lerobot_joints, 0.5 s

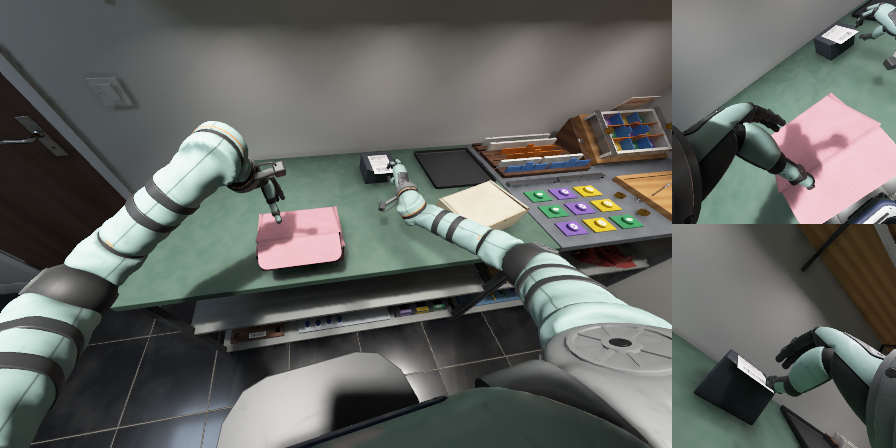R joints 37 48 -46 72 -45 -42 135, 669 -358 111, 82 -8 -57, 56 -14 82, 22, tips 13 22 104, 18 57 105, 3 57 105. L joints 61 29 -39 104 89 -118 106, 480 17 218, -21 -24 -95, -98 9 20, 77, tips 13 6 105, 18 -84 105, 3 -84 105. Torso joints 317. Base. Head -14 47. Camera 100 -20 592, 62 -16 -77, -24 -97 1
{"right_j1.pos": 36.9, "right_j2.pos": 47.8, "right_j3.pos": -46.1, "right_j4.pos": 72.2, "right_j5.pos": -44.9, "right_j6.pos": -42.3, "right_j7.pos": 135.4, "right_grip.pos": 28, "right_thumb_x.pos": 13.1, "right_thumb_y.pos": 21.9, "right_thumb_z.pos": 104.4, "right_index_x.pos": 17.6, "right_index_y.pos": 57.1, "right_index_z.pos": 105.4, "right_middle_x.pos": 3.3, "right_middle_y.pos": 56.9, "right_middle_z.pos": 105.4, "left_j1.pos": 61.4, "left_j2.pos": 28.8, "left_j3.pos": -38.9, "left_j4.pos": 104.3, "left_j5.pos": 89.0, "left_j6.pos": -117.8, "left_j7.pos": 106.3, "left_grip.pos": 96, "left_thumb_x.pos": 12.7, "left_thumb_y.pos": 5.6, "left_thumb_z.pos": 104.7, "left_index_x.pos": 17.9, "left_index_y.pos": -84.4, "left_index_z.pos": 105.4, "left_middle_x.pos": 3.3, "left_middle_y.pos": -84.0, "left_middle_z.pos": 104.9, "t1.pos": 317.2, "forward.pos": 0.0, "left.pos": 0.0, "turn_left.pos": 0.0, "pan.pos": -13.8, "tilt.pos": 47.1}

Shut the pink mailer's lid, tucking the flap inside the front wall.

{"right_j1.pos": 32.0, "right_j2.pos": 50.6, "right_j3.pos": -45.1, "right_j4.pos": 81.4, "right_j5.pos": -44.0, "right_j6.pos": -45.9, "right_j7.pos": 134.4, "right_grip.pos": 47, "right_thumb_x.pos": 13.1, "right_thumb_y.pos": 13.7, "right_thumb_z.pos": 104.5, "right_index_x.pos": 17.6, "right_index_y.pos": 65.3, "right_index_z.pos": 105.4, "right_middle_x.pos": 3.3, "right_middle_y.pos": 65.2, "right_middle_z.pos": 105.4, "left_j1.pos": 61.3, "left_j2.pos": 28.9, "left_j3.pos": -38.9, "left_j4.pos": 104.6, "left_j5.pos": 89.0, "left_j6.pos": -117.8, "left_j7.pos": 106.5, "left_grip.pos": 95, "left_thumb_x.pos": 12.8, "left_thumb_y.pos": 4.9, "left_thumb_z.pos": 104.6, "left_index_x.pos": 17.8, "left_index_y.pos": -84.4, "left_index_z.pos": 105.4, "left_middle_x.pos": 3.2, "left_middle_y.pos": -84.1, "left_middle_z.pos": 104.9, "t1.pos": 317.1, "forward.pos": 0.0, "left.pos": -0.2, "turn_left.pos": 0.0, "pan.pos": -13.8, "tilt.pos": 47.1}
